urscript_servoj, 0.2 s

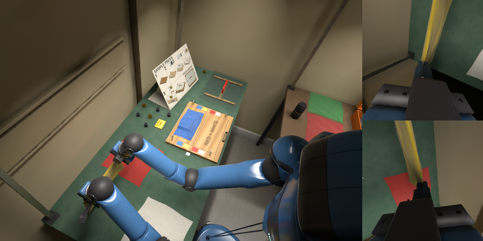R joints -14 48 88 -7 -110 -80, 708 -84 190, 46 0 -89, 89 0 46, 3. L joints -11 47 91 -6 -111 -82, 706 113 189, 47 1 -89, -89 0 -47, 3. Torso joints 552. Base. Camera 313 297 1069, 20 -63 -75, -91 -40 9
servoj([-0.2450, 0.8446, 1.5420, -0.1224, -1.9151, -1.3963]) # right
rq_move(247) # right
servoj([-0.1987, 0.8244, 1.5812, -0.1059, -1.9286, -1.4305]) # left
rq_move(247) # left
set_torso([0.552])
set_base([0.000, 0.000, 0.0000])

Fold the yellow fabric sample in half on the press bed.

servoj([-0.2421, 0.8426, 1.5466, -0.1196, -1.9164, -1.3976]) # right
rq_move(241) # right
servoj([-0.2022, 0.8245, 1.5824, -0.1105, -1.9291, -1.4298]) # left
rq_move(255) # left
set_base([-0.008, -0.040, 0.0001])
